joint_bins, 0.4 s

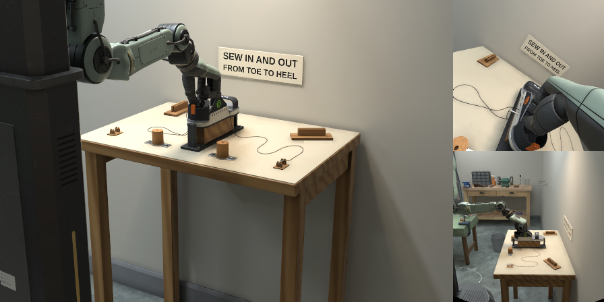R joints -6 -9 104 -6 -53 10, 542 52 902, 10 1 -100, 99 -3 10, 0, tips 19 45 149, 22 62 150, 8 53 87, -14 48 77. Torso joints 817. Base. Camera -889 -977 1380, 79 52 -33, 55 -83 1

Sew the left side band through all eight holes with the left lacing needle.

131 128 129 131 127 124 1 128 128 128 128 128 128 128 128 128 128 128 128 128 128 128 128
